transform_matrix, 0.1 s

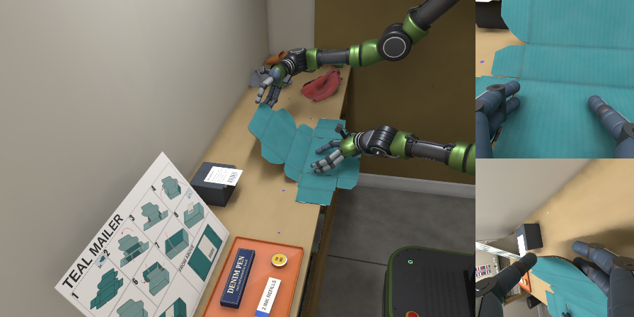R 747 -85 1009, 39 69 -61, -10 -63 -77, 45, tips 0 -32 146, 12 30 146, -12 30 146. L 528 38 881, 85 9 -51, 6 -99 -8, 87, tips 0 52 146, 12 -52 147, -12 -52 147. Base. Camera 388 1133 1674, 30 -76 -58, -95 -30 -10
right matrix: 0.914 -0.103 0.392 0.747 -0.365 -0.629 0.687 -0.085 0.176 -0.771 -0.612 1.009; gripper: 0.045; thumb: 0.000 -0.032 0.146; index: 0.012 0.030 0.146; middle: -0.012 0.030 0.146
left matrix: 0.518 0.056 0.854 0.528 -0.044 -0.995 0.092 0.038 0.855 -0.085 -0.512 0.881; gripper: 0.087; thumb: 0.000 0.052 0.146; index: 0.012 -0.052 0.147; middle: -0.012 -0.052 0.147
base: 0.000 0.000 0.000

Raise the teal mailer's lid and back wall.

right matrix: 0.974 -0.092 0.208 0.709 -0.214 -0.682 0.699 -0.081 0.078 -0.725 -0.684 1.043; gripper: 0.043; middle: -0.012 0.028 0.146
left matrix: 0.530 0.051 0.847 0.526 -0.060 -0.993 0.097 0.039 0.846 -0.102 -0.523 0.875; gripper: 0.089; thumb: 0.000 0.054 0.145
